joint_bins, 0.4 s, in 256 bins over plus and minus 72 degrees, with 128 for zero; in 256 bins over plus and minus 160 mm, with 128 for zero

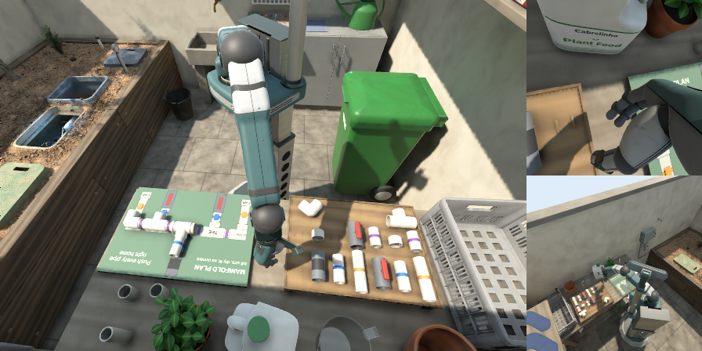R joints -59 63 73 44 71, 339 528 1018, -59 13 -80, 78 -17 -60, 46, tips 15 16 124, 24 77 125, 7 77 125. Torso joints 877. Base. Camera 537 697 1732, -39 -47 -79, -75 67 -2

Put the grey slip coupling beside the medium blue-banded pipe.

113 128 122 133 192 123 128 128 128 128 128 128 128 128 128 128 128 128 128
